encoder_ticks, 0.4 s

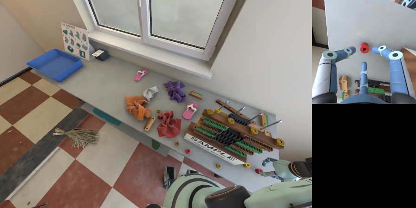R joints 66 40 118 21 20 -140, 143 -392 62, 0 1 -100, 57 82 0, 46, tips 0 -31 146, 27 16 147, -26 15 146. Torso joints 277. Base. Camera 42 219 774, 54 8 -84, 14 -99 0
2795,2503,3396,2285,2275,452,46,0,-31,146,27,16,147,-26,15,146,277,0,0,2048

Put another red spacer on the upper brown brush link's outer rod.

2795,2510,3396,2289,2265,447,46,0,-32,146,27,16,147,-27,16,146,277,0,0,2048
